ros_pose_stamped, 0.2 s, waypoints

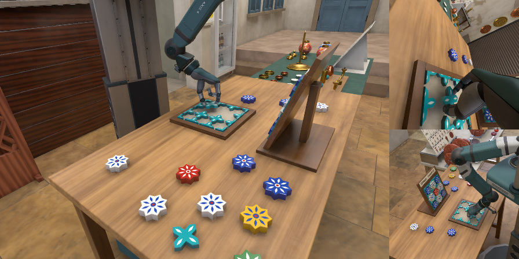R 255 183 38, 35 -11 -93, 35 94 2, 15, tips 15 25 124, 16 67 125, 6 44 68. Base. Camera 954 -259 392, -77 41 -49, 48 87 -4
pose: {position: {x: 0.2554, y: 0.1832, z: 0.0383}, orientation: {x: 0.175, y: 0.967, z: -0.025, w: 0.184}}
gripper: {position: 0.0152}
thumb: {thumb_x: 0.0152, thumb_y: 0.0253, thumb_z: 0.1242}
index: {index_x: 0.0156, index_y: 0.0670, index_z: 0.1252}
middle: {middle_x: 0.0063, middle_y: 0.0441, middle_z: 0.0678}
base: {forward: 0.0000, left: 0.0000, turn_left: 0.000}

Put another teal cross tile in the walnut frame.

pose: {position: {x: 0.2554, y: 0.1833, z: 0.0292}, orientation: {x: 0.175, y: 0.967, z: -0.025, w: 0.184}}
gripper: {position: 0.0002}
thumb: {thumb_x: 0.0153, thumb_y: 0.0289, thumb_z: 0.1239}
index: {index_x: 0.0154, index_y: 0.0625, index_z: 0.1245}
middle: {middle_x: 0.0062, middle_y: 0.0441, middle_z: 0.0677}
base: {forward: 0.0001, left: 0.0000, turn_left: 0.000}
